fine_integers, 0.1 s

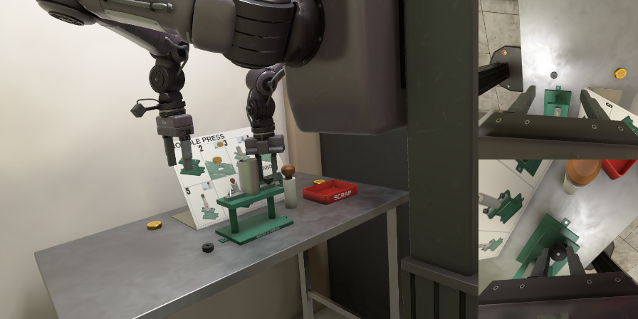R 471 -85 146, 0 0 -100, -75 -66 0, 30. L 462 199 249, 1 0 -100, 100 -1 1, 82. Base. Camera -364 579 421, 81 -55 -20, -58 -81 -11
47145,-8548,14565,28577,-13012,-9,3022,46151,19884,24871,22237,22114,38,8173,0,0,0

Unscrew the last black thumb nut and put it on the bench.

47108,-8537,14581,28663,-12810,-13,4522,46173,19867,24868,22240,22114,41,8173,2,-3,0
